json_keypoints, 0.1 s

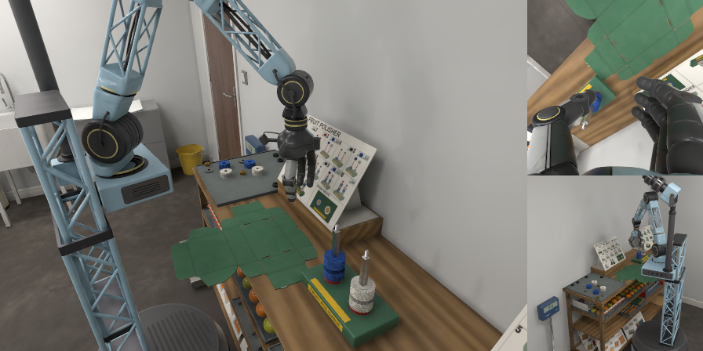R 441 -405 277, 0 0 -100, 81 59 -1, 66, tips 0 -45 176, 30 43 178, 0 44 178, -30 43 178. Base. Camera -86 -1053 740, 48 75 -45, 83 -56 -5
{"arm": {"points": [441.2, -404.2, 396.5, 406.0, -430.0, 276.8, 475.7, -379.5, 276.3], "thumb": [0.0, -45.3, 175.7], "index": [30.3, 43.0, 177.7], "middle": [0.0, 44.1, 177.9], "ring": [-30.3, 42.9, 177.8]}, "base": [0.0, 0.0, 0.000]}

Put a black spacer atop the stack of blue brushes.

{"arm": {"points": [451.4, -349.8, 395.5, 415.3, -373.3, 275.5, 486.5, -325.2, 275.4], "thumb": [0.0, -44.7, 175.3], "index": [30.3, 43.3, 177.7], "middle": [0.0, 44.4, 178.0], "ring": [-30.3, 43.1, 177.8]}}
